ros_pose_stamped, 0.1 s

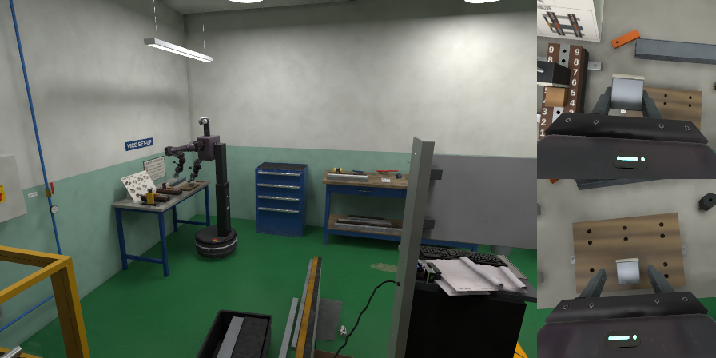R 341 -77 98, 47 0 -88, 0 -100 0, 75. L 455 74 194, 47 0 -88, 0 -100 0, 48. Base. Camera -1506 3170 1052, 24 -94 -25, -97 -25 0
right_pose: {position: {x: 0.3408, y: -0.0773, z: 0.0978}, orientation: {x: 0.970, y: 0.001, z: 0.243, w: 0.002}}
right_gripper: {position: 0.0751}
left_pose: {position: {x: 0.4551, y: 0.0737, z: 0.1938}, orientation: {x: 0.971, y: 0.002, z: 0.240, w: 0.000}}
left_gripper: {position: 0.0478}
base: {forward: 0.0000, left: 0.0000, turn_left: 0.000}

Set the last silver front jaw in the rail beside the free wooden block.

right_pose: {position: {x: 0.3411, y: -0.0784, z: 0.0954}, orientation: {x: 0.970, y: 0.001, z: 0.242, w: 0.000}}
left_pose: {position: {x: 0.4461, y: 0.0888, z: 0.1670}, orientation: {x: 0.970, y: 0.002, z: 0.241, w: -0.001}}
left_gripper: {position: 0.0378}
base: {forward: 0.0000, left: -0.0002, turn_left: 0.000}
